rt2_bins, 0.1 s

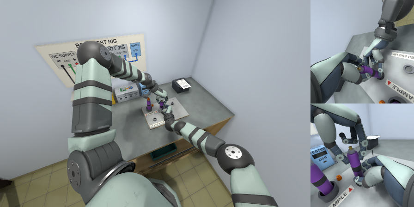R 513 316 43, 10 86 -50, 99 -12 0, 17, tips 13 25 104, 21 53 105, 5 55 105, -8 36 47. L 512 320 100, 0 0 -100, -61 79 0, 18, tips 13 -24 104, 20 -55 105, 5 -55 105, -9 -34 52. Base. Head 39 47. Camera 115 53 612, 53 42 -74, 63 -78 0

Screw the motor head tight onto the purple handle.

0 128 128 128 128 128 128 248 128 128 128 128 128 128 128 128 128 128 128 128 129 128 128 128 128 157 194 128 128 128 128 128 128 128 128 128 128 128 128 128 128 128 128 128
